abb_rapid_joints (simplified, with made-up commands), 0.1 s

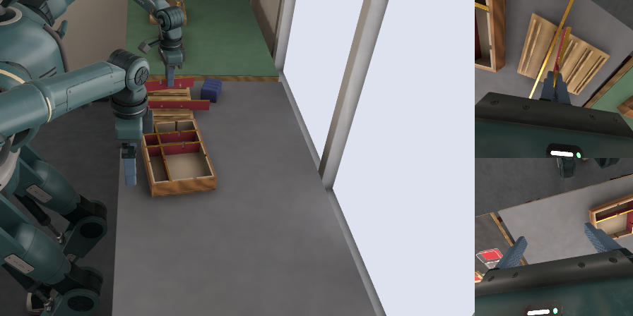R joints -13 120 31 130 -58 82 -131, 312 -275 249, 0 0 -100, 0 100 0, 110. L joints 106 62 -113 114 -87 79 -117, 411 279 102, 0 1 -100, -22 98 1, 4. Torso joints 354. Base. Camera 351 -1081 918, 17 76 -63, 99 -14 10
T_ROB_R: MoveAbsJ [-13.3,120.3,31.1,129.8,-57.7,82.4,-130.5], v10, fine, tool0;
T_ROB_R: g_MoveTo 110.0;
T_ROB_L: MoveAbsJ [106.1,61.6,-113.2,114.3,-86.9,79.1,-116.6], v10, fine, tool0;
T_ROB_L: g_MoveTo 3.7;
Set_torso [354.4];
Set_base [0.0,0.0,0.0];

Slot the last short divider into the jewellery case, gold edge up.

T_ROB_L: MoveAbsJ [105.1,57.0,-111.8,114.8,-86.8,78.4,-93.6], v200, fine, tool0;
T_ROB_L: g_MoveTo 0.0;
Set_base [0.0,0.1,0.0];
